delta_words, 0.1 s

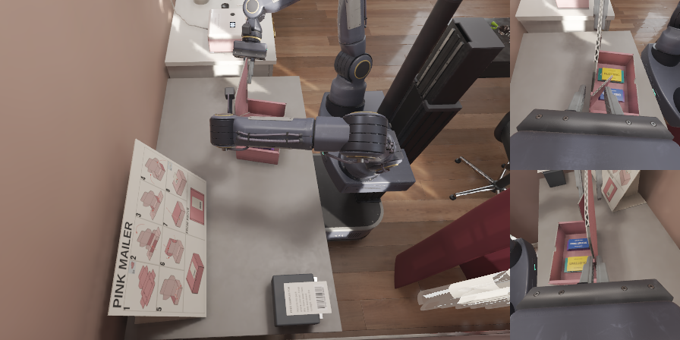R -21 696 775, -10 68 -73, -99 0 14, 5. L -47 696 591, 10 69 72, 99 0 -14, 35. Base. Camera 878, 1 86 51, 100 -1 0

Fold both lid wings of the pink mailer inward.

R down 1 tipaway 0 close 4 L left 1 up 4 near 4 tipnear 1 open 2 B500500500
